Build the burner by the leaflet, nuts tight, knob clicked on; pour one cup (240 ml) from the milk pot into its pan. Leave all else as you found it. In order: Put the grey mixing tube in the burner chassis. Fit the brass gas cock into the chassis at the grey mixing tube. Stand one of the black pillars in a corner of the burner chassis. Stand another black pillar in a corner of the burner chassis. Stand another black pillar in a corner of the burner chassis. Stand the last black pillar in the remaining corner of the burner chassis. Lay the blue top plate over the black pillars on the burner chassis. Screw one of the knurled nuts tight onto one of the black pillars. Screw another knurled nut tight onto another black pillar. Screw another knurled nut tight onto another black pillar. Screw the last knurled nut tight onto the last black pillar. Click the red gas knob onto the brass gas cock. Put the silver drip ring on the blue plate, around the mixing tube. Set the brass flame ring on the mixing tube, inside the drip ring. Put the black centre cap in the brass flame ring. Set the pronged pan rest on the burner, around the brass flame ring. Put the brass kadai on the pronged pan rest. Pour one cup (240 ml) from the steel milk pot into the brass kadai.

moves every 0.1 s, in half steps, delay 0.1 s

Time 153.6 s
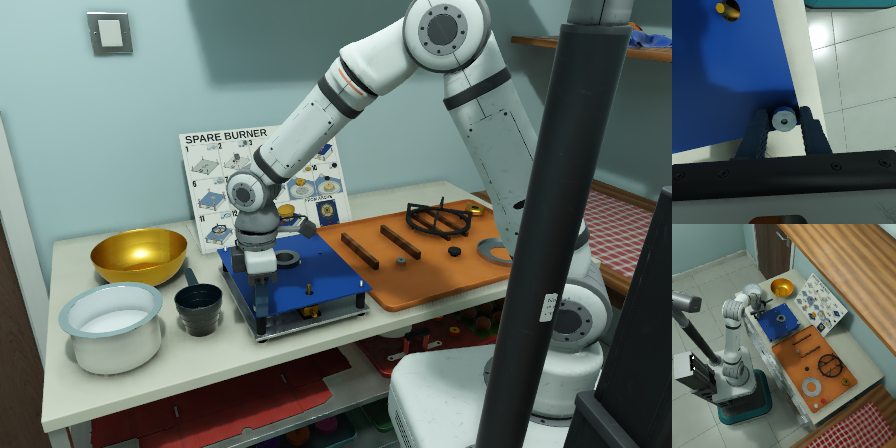C525 R468627435500600500537500407032e534506412

R500498500500382500500
R500498500500380500500
R500500500500380500500
R500500500498380499500
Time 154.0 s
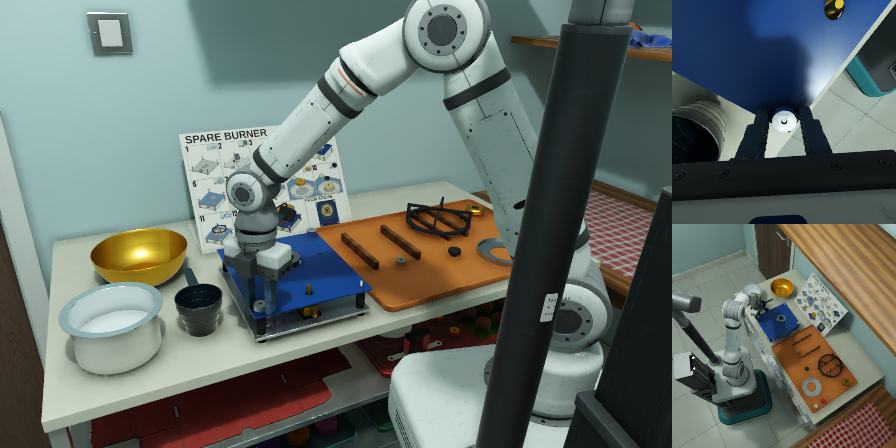C525 R468627435500600500593500464032e533507412

R500500500497382501500
R500498500497382501500
R500500500499382502500
R500500500500382500500
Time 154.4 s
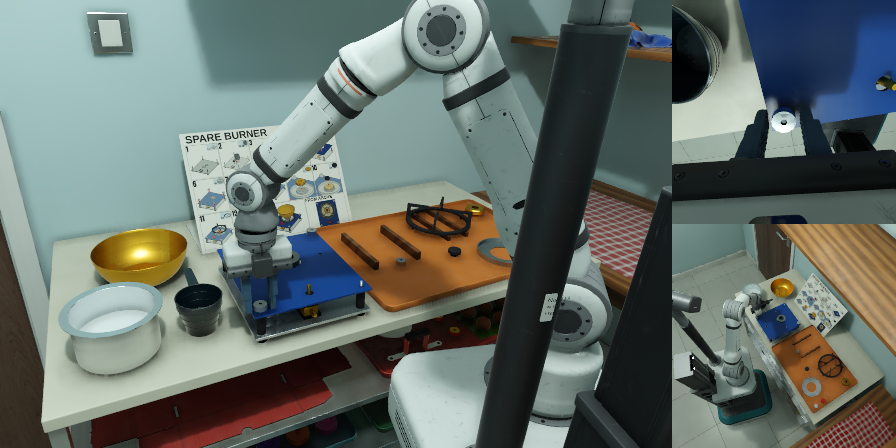C525 R468627435500600500590500544032e533507412

R501500498500406500500
R498500499500450500500
hold
R500500500500498500500
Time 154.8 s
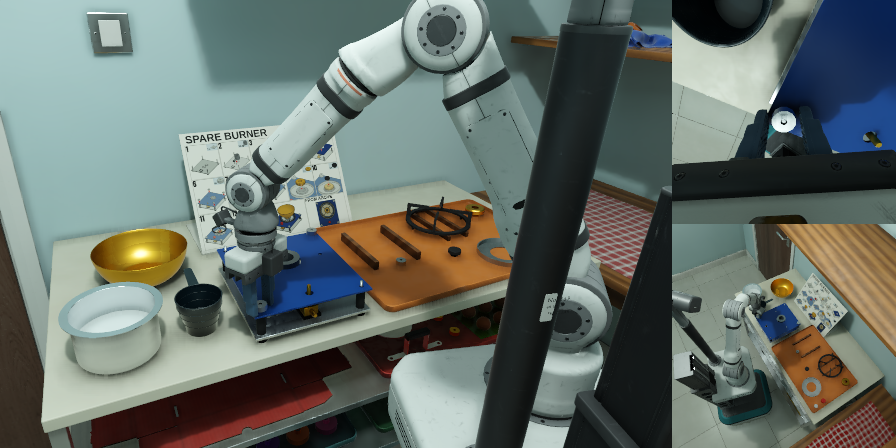C525 R468627435500600500555500584032e533507412

R500500500500500500492
hold
hold
hold
R500500500500500500492
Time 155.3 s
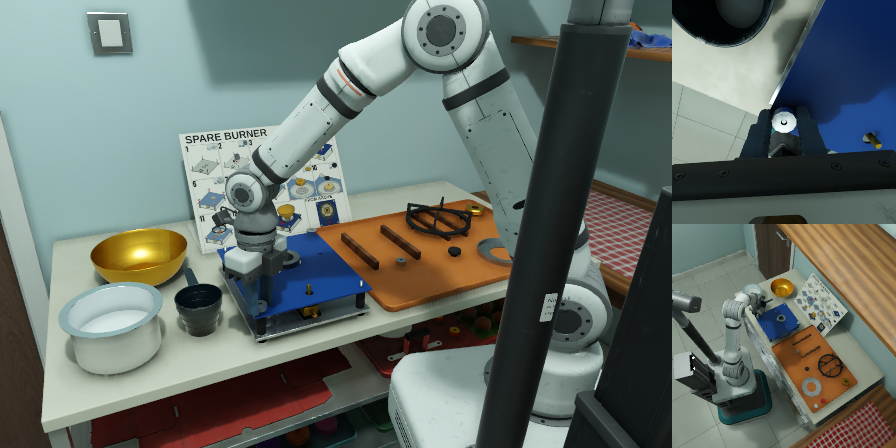C525 R468627435500600500555500584024e533507412

hold
R500500500500500500492
hold
R502500501500524500500
R502500501500568500500
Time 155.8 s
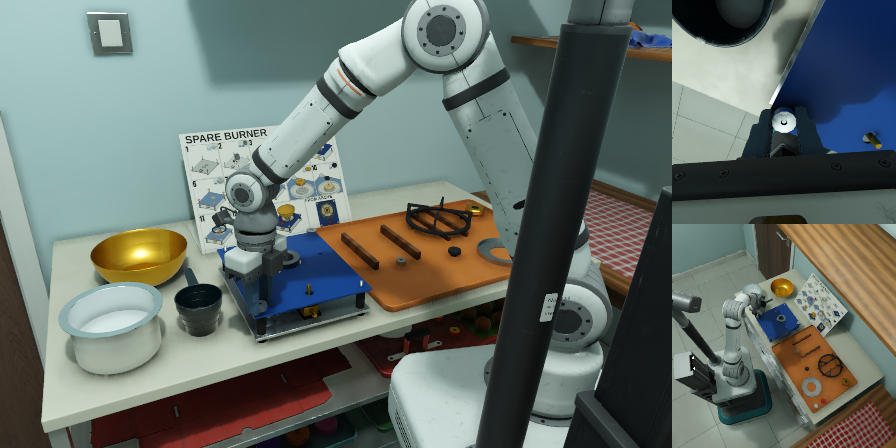C525 R468627435500600500555500584023e533507412

R502500501500604500500
R502500501500618500500
R500500500500618500500
R500500500501618498500
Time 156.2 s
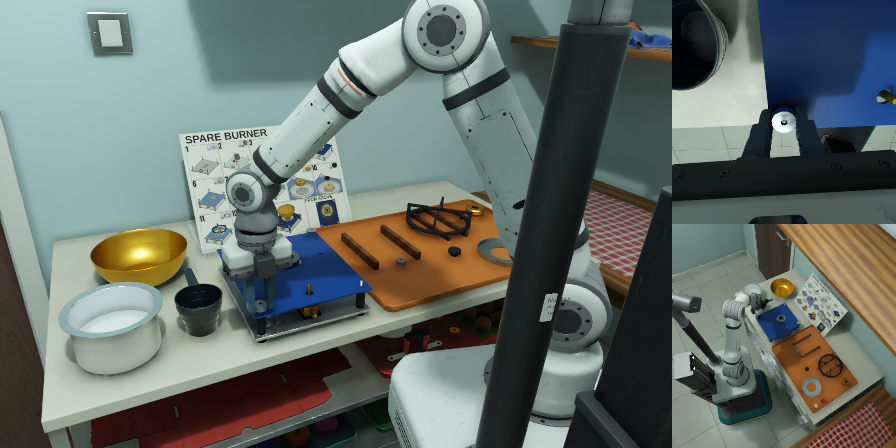C525 R468627435500600500593500538023e533507412

R500498500503620499500
R500498500503620499500
R500498500503618499500
R500498500500618500500
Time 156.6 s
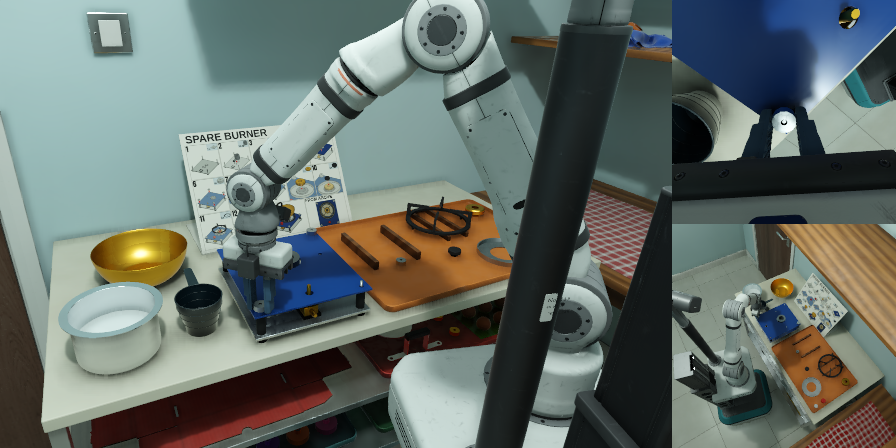C525 R468627435500600500590500457023e533507412

R500498500500618500500
R500498500500620500500
R498498499500620500500
R498498499502620501500
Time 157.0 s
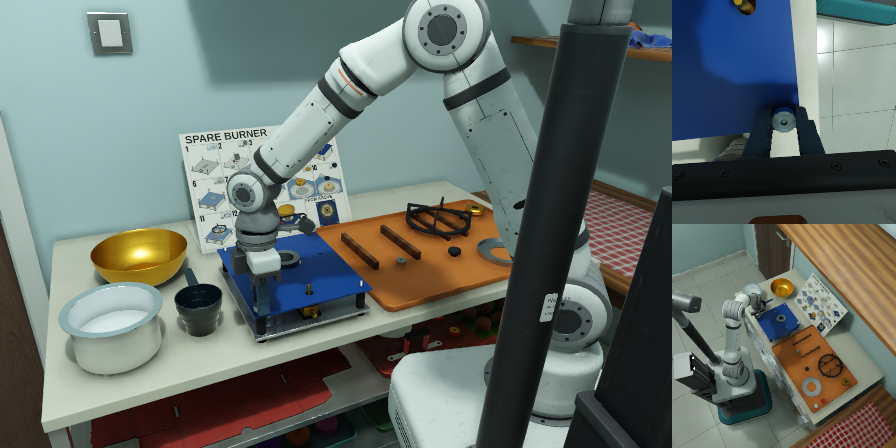C525 R468627435500600500530500405023e533507412

R497498501503618499500
R499498502503618499500
R499498502502618501500
R499498502502620501500
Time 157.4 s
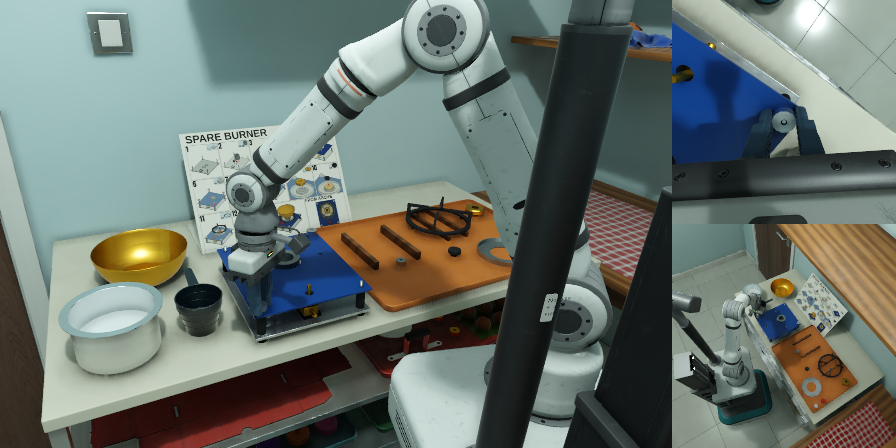C525 R468627435501600500450500413023e533507412

R499498502502620501500
R499498502503620499500
R499498502503618499500
R499498502503618499500
